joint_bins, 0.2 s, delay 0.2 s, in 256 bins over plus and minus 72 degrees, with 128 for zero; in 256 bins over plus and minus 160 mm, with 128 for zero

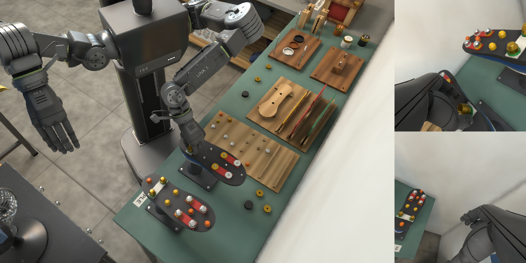R joints 6 122 25 100 -64 76 -158, 433 -369 476, 0 0 -100, 100 0 0, 81, tips 13 -10 103, 18 89 104, 3 90 105, -11 90 102, -24 88 86. L joints 118 1 -114 102 78 -73 112, 480 -73 199, -1 0 -100, -99 -17 1, 12, tips 13 -22 105, 13 -58 106, 5 -36 61, -8 -33 54, -18 -33 49. Torso joints 661. Base. Camera 891 -315 1015, -47 30 -83, 52 85 2

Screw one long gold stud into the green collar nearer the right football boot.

128 128 128 128 128 128 128 255 128 128 128 128 128 128 128 128 128 128 128 128 128 128 128 132 125 123 127 135 132 130 0 128 125 127 128 130 127 128 128 128 128 128 128 128 128 128 128 128 128 128
